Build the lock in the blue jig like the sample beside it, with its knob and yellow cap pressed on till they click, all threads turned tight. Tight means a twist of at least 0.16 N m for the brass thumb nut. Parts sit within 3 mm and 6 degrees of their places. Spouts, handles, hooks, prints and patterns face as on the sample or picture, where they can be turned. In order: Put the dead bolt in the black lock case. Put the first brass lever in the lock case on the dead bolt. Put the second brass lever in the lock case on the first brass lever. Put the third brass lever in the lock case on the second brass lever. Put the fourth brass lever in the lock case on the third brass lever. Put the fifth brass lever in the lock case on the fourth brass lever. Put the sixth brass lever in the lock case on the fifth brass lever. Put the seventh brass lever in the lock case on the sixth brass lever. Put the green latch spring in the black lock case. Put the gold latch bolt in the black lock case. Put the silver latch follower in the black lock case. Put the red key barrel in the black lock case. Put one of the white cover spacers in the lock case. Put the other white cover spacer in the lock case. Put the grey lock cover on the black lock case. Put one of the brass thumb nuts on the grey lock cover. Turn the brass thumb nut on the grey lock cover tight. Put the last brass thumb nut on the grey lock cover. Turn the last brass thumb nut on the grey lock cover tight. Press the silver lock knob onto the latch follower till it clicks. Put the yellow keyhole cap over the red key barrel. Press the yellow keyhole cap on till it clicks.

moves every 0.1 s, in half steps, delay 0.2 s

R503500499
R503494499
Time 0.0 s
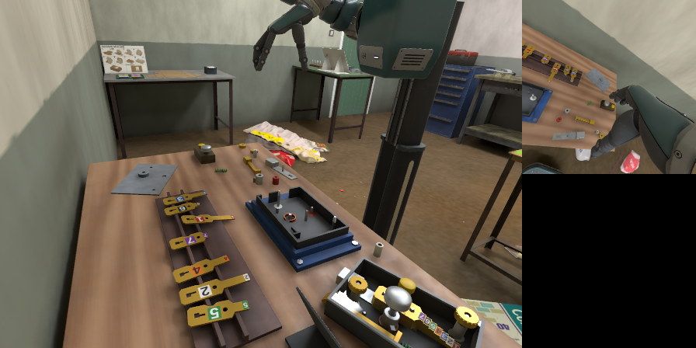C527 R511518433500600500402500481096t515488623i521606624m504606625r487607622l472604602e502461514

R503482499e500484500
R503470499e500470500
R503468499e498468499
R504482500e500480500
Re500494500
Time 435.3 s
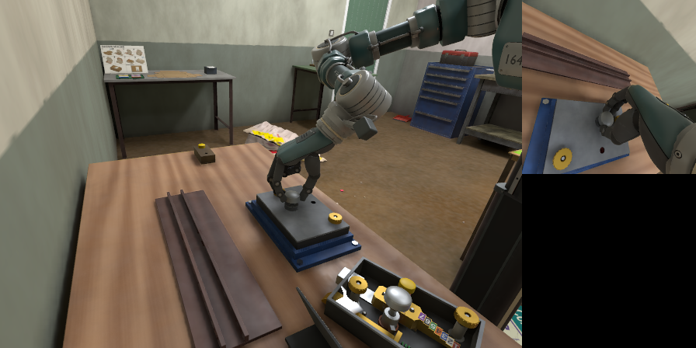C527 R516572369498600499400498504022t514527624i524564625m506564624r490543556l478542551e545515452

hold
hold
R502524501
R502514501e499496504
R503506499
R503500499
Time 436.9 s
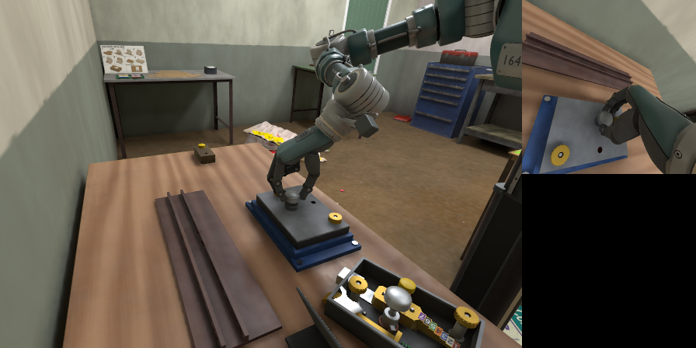C527 R516572369499600500400499498022t515527624i524564625m506564625r490543556l478542551e545514453

Rt501500500i500500501m500499500
Rt500499500i500501500m500501500
Rt500499500i500502500m500502500
Rt500499500i500502500m500503500
Rt500499500i500503500m500503500
Rt500493500i500508500m500509500r500499504l500498503
Ri500508499l500499503
Rt500496500r500498507l501498506
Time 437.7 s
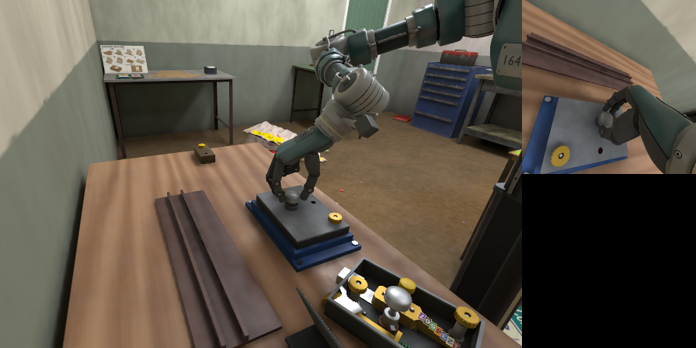C527 R516572369499600499400499498029t515523624i524567626m506567625r490543556l478542551e545514453

Rr500500504l500500504
Rr500501503
Rr500500502l500500502
hold
hold
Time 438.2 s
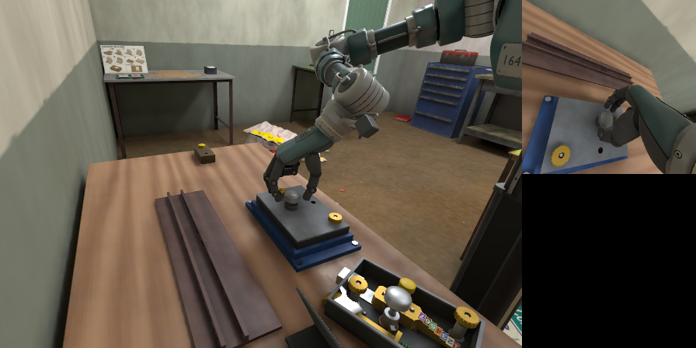C527 R516572369499600500400499498042t515518624i524575625m506575625r490542564l478540557e545514453

R503492499r500499501l501500501
R503482499r500499501
R503472499r500499501
R503470499r500500501l500499501
R503474499r500500501
R503480499
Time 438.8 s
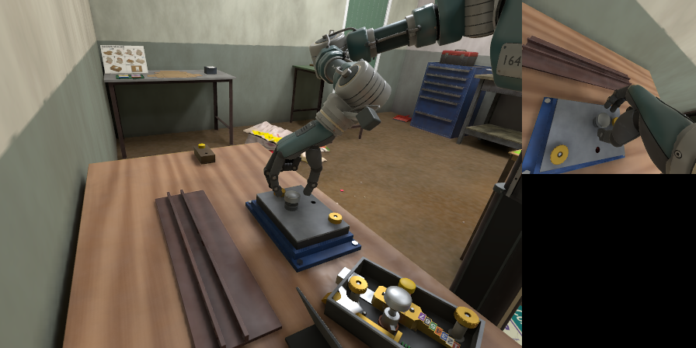C527 R516568369499600499400499498042t515518624i524575625m506575625r490540565l479540559e545512453

R503488499
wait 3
Ri499502501m500499500
Rt500493501i498509502m500491497
Rt500482501i495520501m499475479
Rt500474500i495526499m500470459
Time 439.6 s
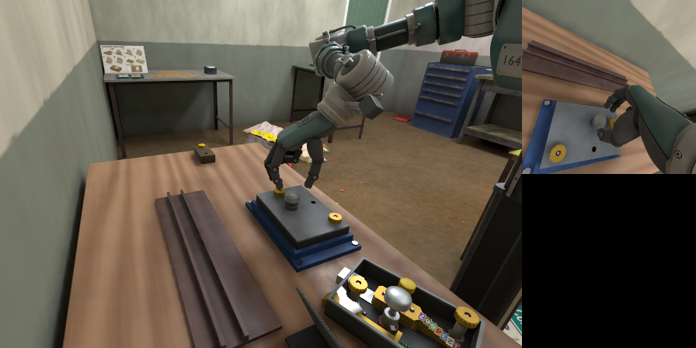C527 R516565369499600500400499498042t515518624i524575625m506575625r490540566l478539559e544511454

Rt500476498i494521497m500478458
Ri495511497m501492474
Rm501500488
Rm500501494
Rm500500496
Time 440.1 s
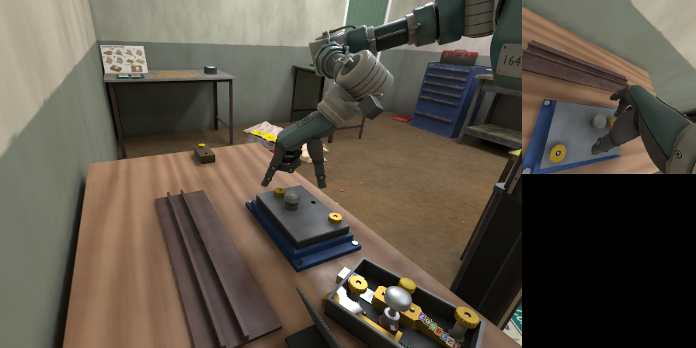C527 R516565369499600500400499498068t515490624i517603625m506543580r490540566l478539559e544511454

Ri500503499
hold
R501490498t500510502i500495501
R501472498t500515501i500488501e495484502
R496460505t500515499i500488501e495474509
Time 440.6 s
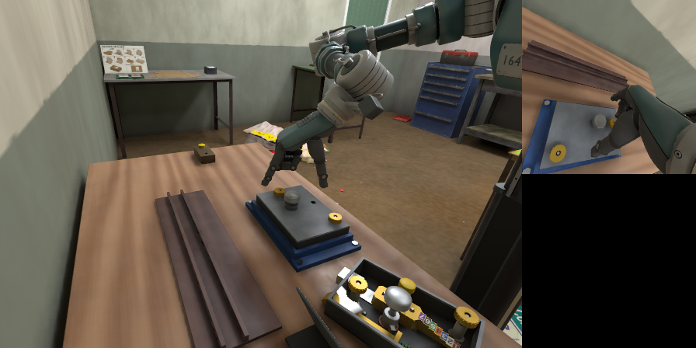C527 R516565369499600500400499498070t515488623i515603625m506543575r490540566l478539559e544511454

R488466521502502501500t500511494i500493499
R473480541502504501500t500510488i500493491
R457494563500508500500t501511484i500490485
R443500581500510500500t501510487i501489483
R435504591500510500500t501511493i501490489e528484566
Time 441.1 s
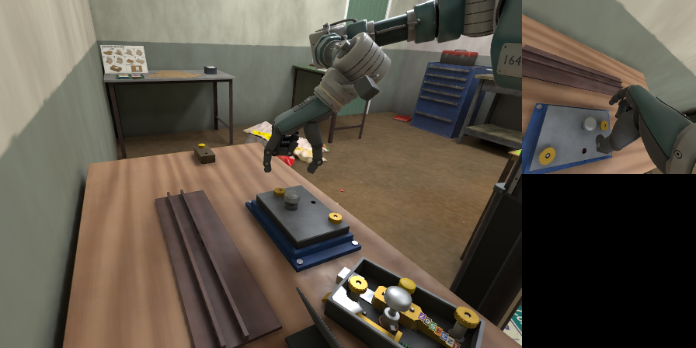C527 R513558373499600500400499499043t515508619i515589624m506543575r490540566l478539559e544506457

R434506593500510500500t500503498i501491496e528480562
R434506594500510500500t500505499i500497499e528480556
R434508594500512500500i500496500
R434510594500512500500i500498500
R434514594499510502500t500499500i500497499m500500499
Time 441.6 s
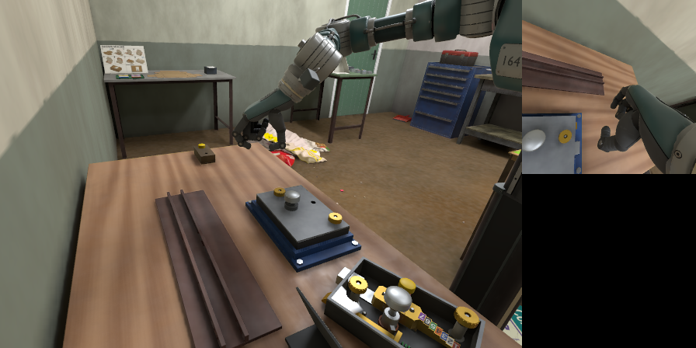C527 R497559396500600500400500508023t516520607i516573608m506543575r490540566l478539559e551502472

R434514594501510503500t500504499i501493497m500500497r500500498l501500498
R434516594502510501500t500501500i500500499m500501500r499500500l501500500e516492521
R434518593500512500500i500501501m500500501r500500501e509490514
R434520593499512502500r500500501l500500501
R436524593501510503500
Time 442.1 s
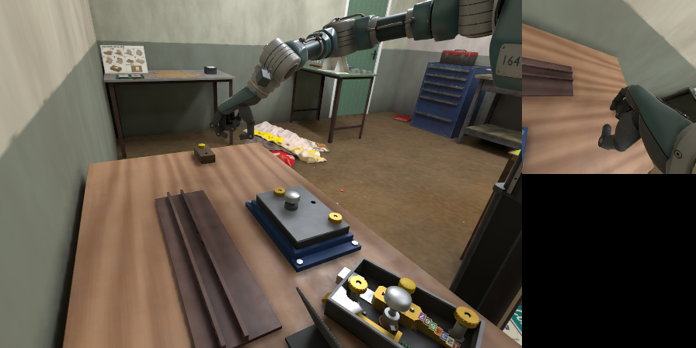C527 R480563420500600500401500517016t516524606i517567606m506543573r490540565l479539558e557501481

R434524593502510501500
R434526593500510500500
R438526588500510500500
R446526580501510503500
R457526563501508503500
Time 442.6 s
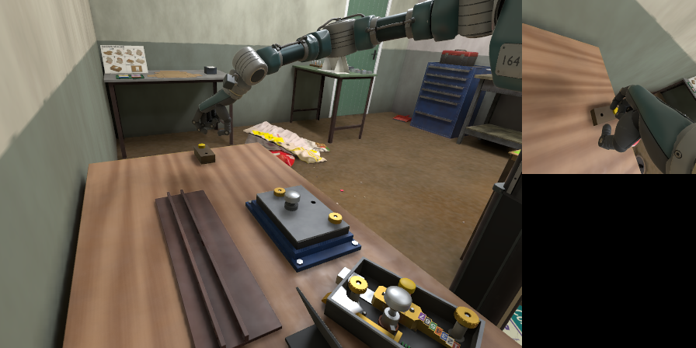C527 R463569444500600500403500526018t516523606i517570608m506543574r490540566l479539559e557502481

R472536540e484514470
R486538518
R497530503
R503516499
R505504498500502500500
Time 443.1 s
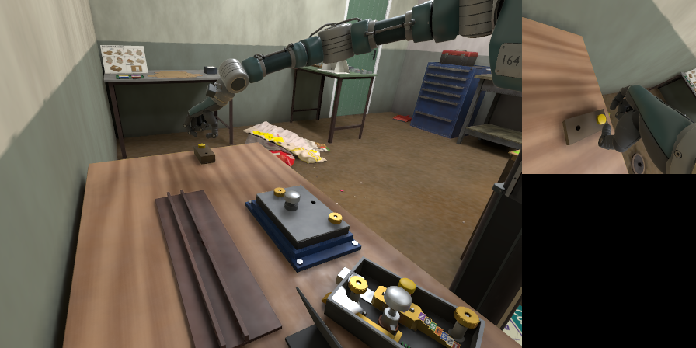C527 R452578458500600500405500531018t516523606i517570608m506543574r490540566l479539559e553505475

hold
R503498497
hold
hold
hold
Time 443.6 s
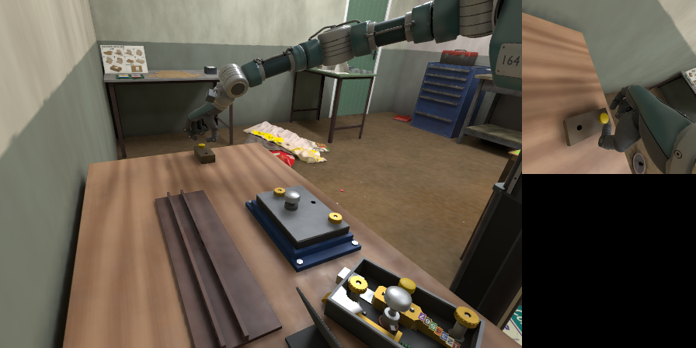C527 R452580459500600500405500532018t516523606i517570608m506543574r490540566l479539559e553506474

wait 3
R505496498
hold
hold
R503498499
hold
R503504499
R503518499
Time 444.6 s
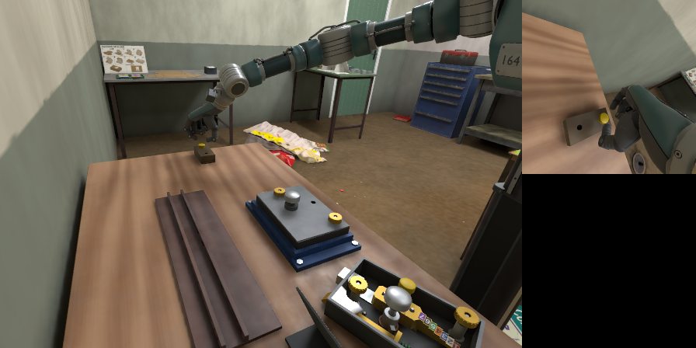C527 R452580459500600500405500532018t516523606i517570608m506543574r490540566l479539559e553506474

R503526499
R503524499499500502500
R503514499
R505506498
hold
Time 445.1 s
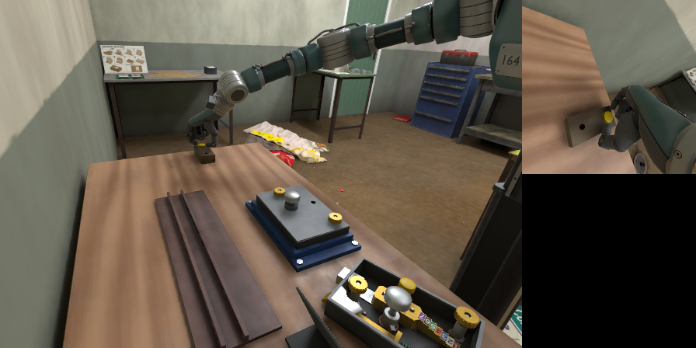C527 R452585459500600500405500532018t516523606i517570608m506543574r490540566l479539559e553508472

Ri500501500
hold
hold
Rt501505500i500495500
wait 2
Ri501495500
Ri500495500
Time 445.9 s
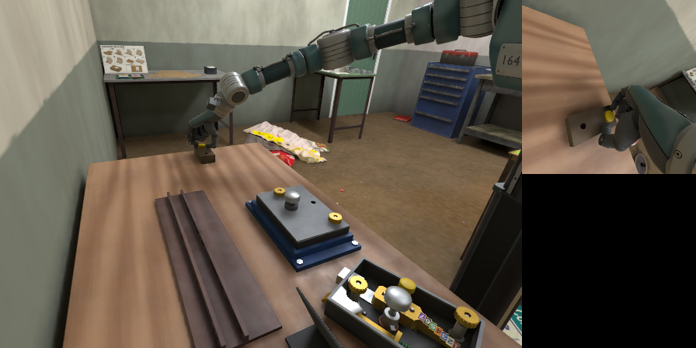C527 R452585459499600500405500532014t517526606i517568607m506543574r490540566l479539559e553509472

Rt500501500
Rt500503500i500495500
Rt500504500i500499500
Rt500501499i500498499
Rt501502498i501496498m500500497r500500498l500500498
Rt501503498r500500497l501500497
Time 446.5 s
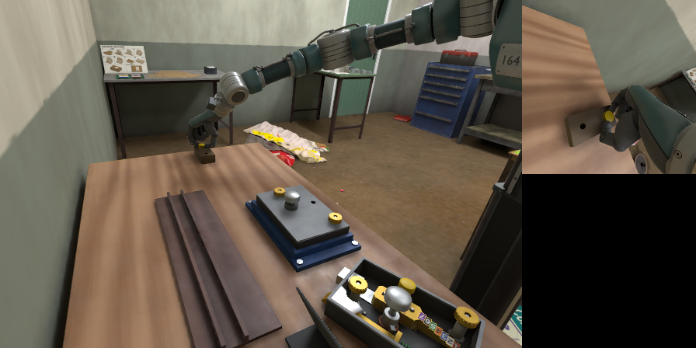C527 R452585459499600500405500532008t517529607i518563608m506543574r490540566l479539559e553509472

R503498499t500501499i500497499m500500497
Rt500501500i500497499m500500497r500500497l501500497
Rm500500497r500500497
Rm500500497r500501498l500501498
hold
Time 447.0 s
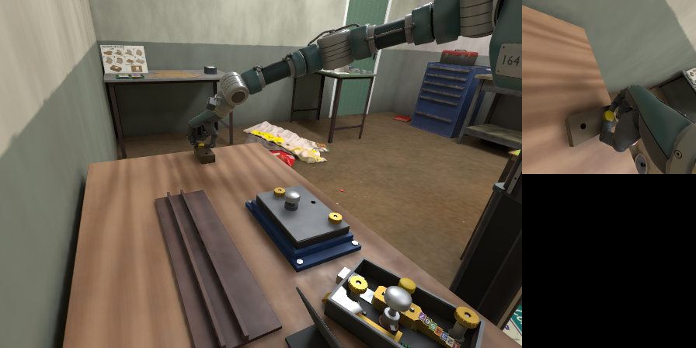C527 R452585459499600500405500532008t518530606i518562608m506543571r490540563l479539556e553509472

hold
R503478497
R507460494
R517454483
R534464468
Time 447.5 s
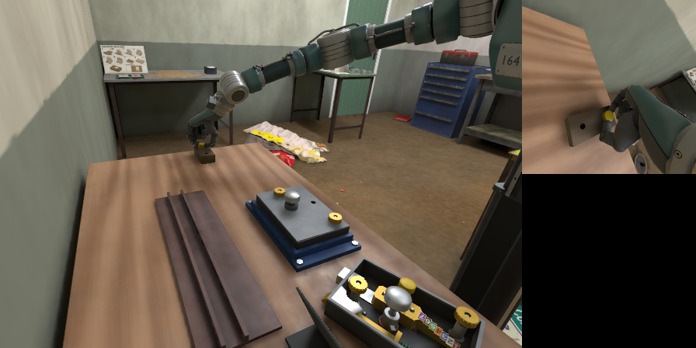C527 R452583459499600500405500532008t518530606i518562608m506543568r490541561l479540554e553509472

R553474445
R568480430e517486528
R579484417t500502499i501496499r499501499
R581482413m500501499r499501498l500501499
R584482410501500498500t500503498i501495498m500501498
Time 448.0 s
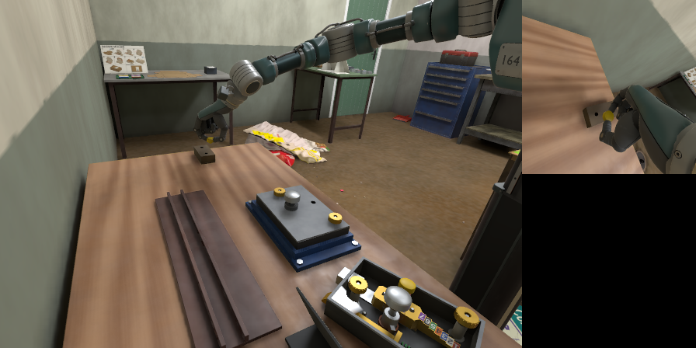C527 R463576447499600500405499532008t518530606i518562608m506543568r490541561l479540554e557505480

R583484412m500500497r500501498l500501498
R583488412t500504498i501494497m500500497r500501498e496504494
R583490412r500501497l500501498e492506488
R583492412m500501498e488508482
R584496410r500501498e484516475
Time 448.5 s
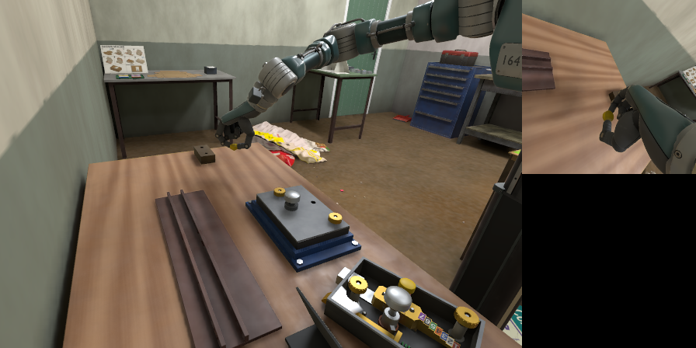C527 R483572425499600500405499532008t518530606i518562608m506544565r490542558l478541552e559505482

R582498409e481520467
R581500411e479524460
R583500412t499502499i500495498e477526453
R583504412t499501499i500497498m500500501r500499501l501499501e476528446
R583506412m500499503r500499502l501499502
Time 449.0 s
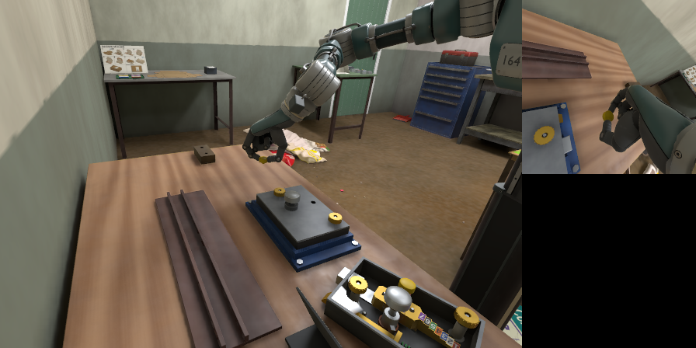C527 R504571404499600500405499532008t518530606i518562608m506545563r490543556l478542551e555508475

R581506413r500499503
R579506417m500499503l500499502
R572508425e484532430
R555516442
R537524461
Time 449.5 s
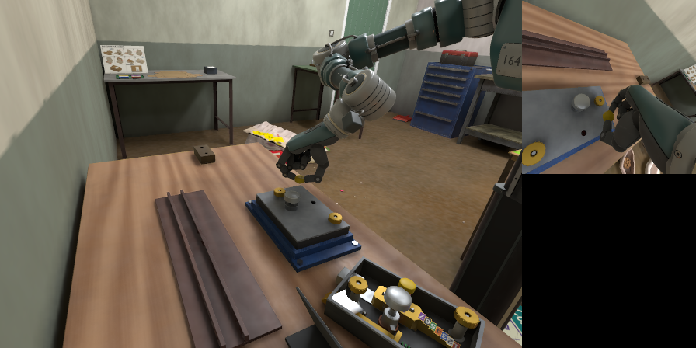C527 R523573382499600500405499532008t517531606i518563608m506544567r490542559l478541554e549517459

R520526482
R507518494
R503510499
hold
hold
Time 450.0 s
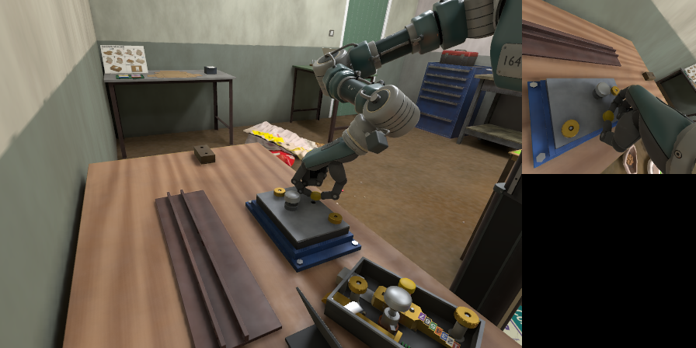C527 R530578375499600500405499532007t517531606i518563608m506544567r490542559l478540554e548523450

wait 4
R501500498
hold
hold
R503500499
hold
hold
R502502501500498500500
R499504502500496500500
R499508504
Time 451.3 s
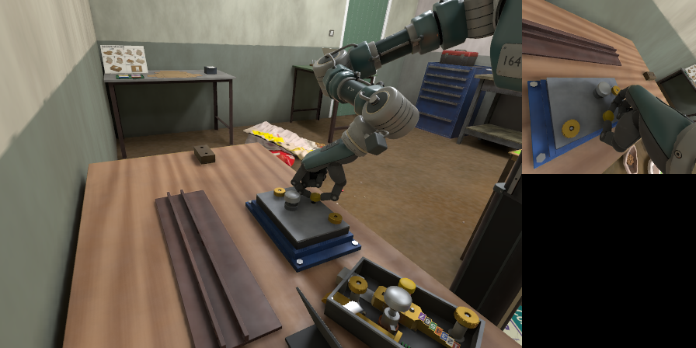C527 R530578375500600500405500532007t517531606i518563608m506544567r490542559l478540554e549523450

R499510504
R501508503
R503504499
hold
hold
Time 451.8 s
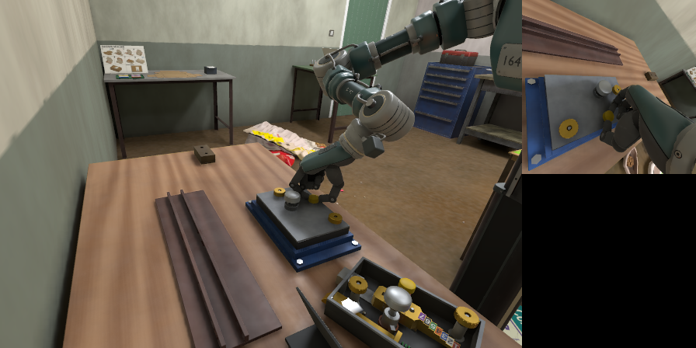C527 R529580376500600500405500530007t517530606i518563608m506544567r490542559l478540554e549523452

hold
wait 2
Rt500501500i500498500
Rt501500500i500499500
Rt500499500i500501500
Rt500498500i500502499
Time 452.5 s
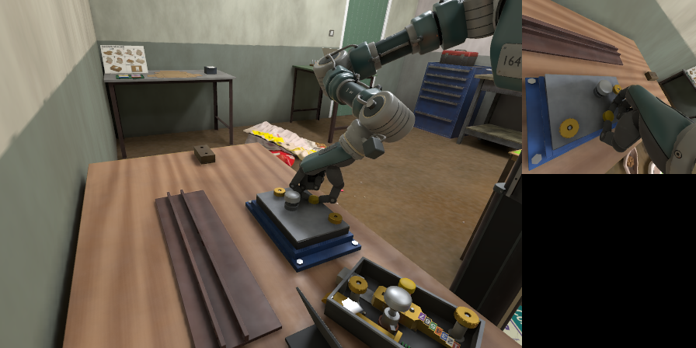C527 R529580376500600500405500530008t517530606i518563608m506544567r490542559l478540554e549523451

Rt499497500i500503499
Rt499496501
Rt499495500i499506500m500500503r500500502l500500502
Rm500500505r500498503l500500503
Rm500500505r500498504
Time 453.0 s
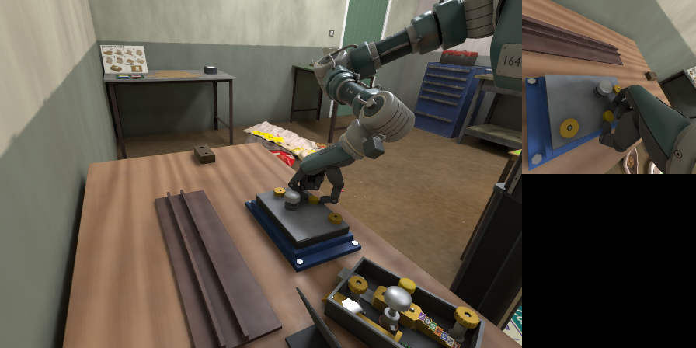C527 R529580376500600500405500530013t517527607i518566607m506544567r490542559l478540554e549523451

R503500499i500501500m500500504r500499504
Rr500500502l500500502
Rm500500502r500500502
Rr500500502
R503498499l501500501
R503494499
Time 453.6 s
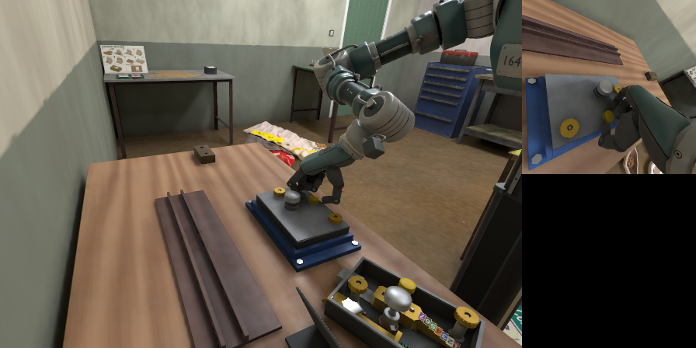C527 R529580376500600500405500530018t516523606i517571608m506543574r490540565l478540558e549523451

R501488498l501499501
R501480498
R503472499
R503466499e491482501
R503466497e489480500
R501470498
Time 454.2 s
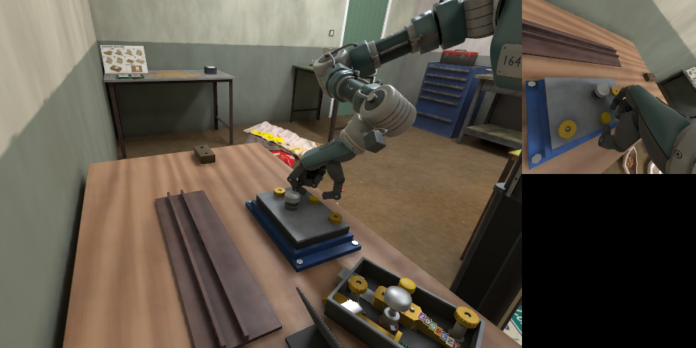C527 R529577376500600500405500530018t516523606i517571608m506543574r490540566l479539559e549522452

R503478497
R503486499
hold
hold
hold
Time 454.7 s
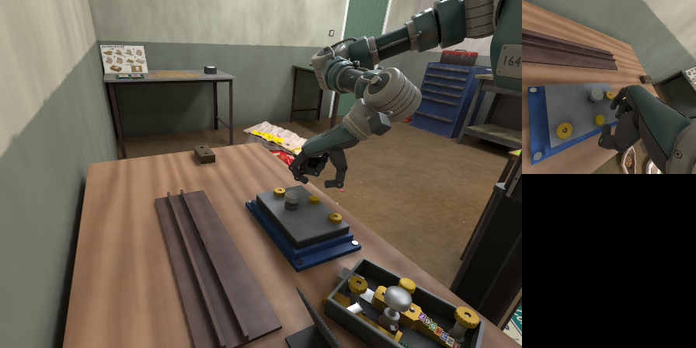C527 R529571376500600500405500530018t516523606i517571608m506543574r490540566l479539559e547519452

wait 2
Rt504502501i500503502m500500501
Rt526515503i499518508m500499515r500499505l500500501
Rt544534496i501546506m498529545r498509535l499500516
Rt546551483i504562492m497581545r494551554l492521540
Rt525560469i508550485m499603516r492596532l483564537
Rt500551468i508525487m501580488r493596498l481578513
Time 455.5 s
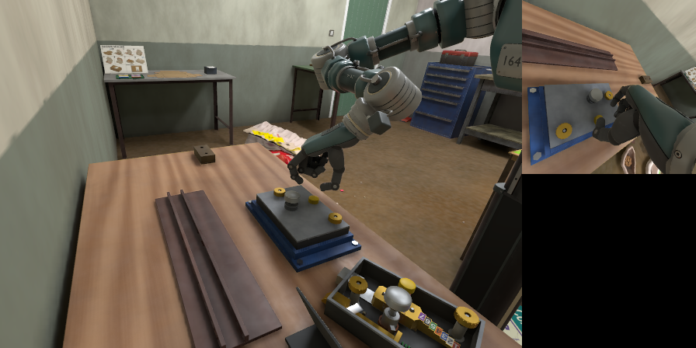C527 R529570376500600500405500530016t530530610i516581613m506542583r490539569l479539560e547519452

Rt488532479i507509492m501536481r498560477l486564487
Rt491513492i502500500m500508494l496524487
Rt496496504i495479516m499479513r501496503l499506495
Rt494479512i491447528m499431515r502455521l502481512
Rt483465513i492420522m501403482r506411505l511441509
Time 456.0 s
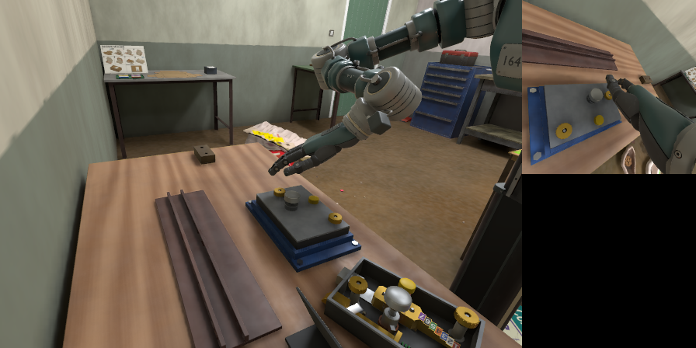C527 R529570376500600500405500530027t560601575i526640601m504647608r482643600l460619589e547519452

Rt471455504i497429508m503421455r507409466l517423481
Rt471461495i501457498m502462453r505441450l514441460
Rt480476494i501486497m501492476l509476461
Rt490489496i500497499m500499492l504498482
Rt497497498r501500494l501500494
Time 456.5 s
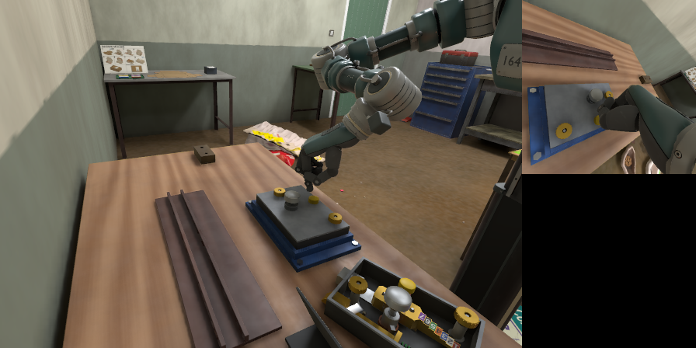C527 R529570376500600500405500530000t538564587i516558627m505546589r489547593l471548590e547519452

Rt497497498i500497499
R503500499502498501500r500501497l500500499
hold
hold
R501500496
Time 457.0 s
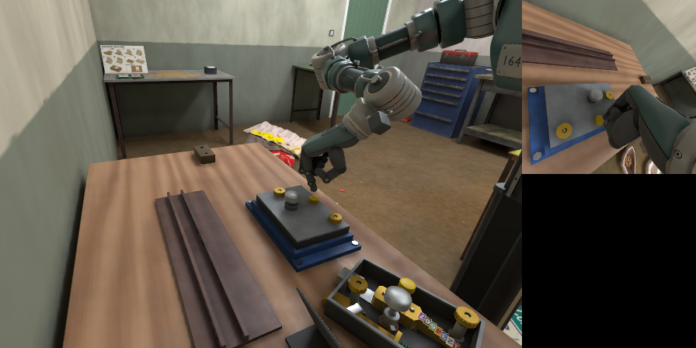C527 R529571376500600500405500530000t522545581i517549625m506544575r490540567l477538560e547519452

R502502494
R502506494
R503510497
R503510499
R503510499
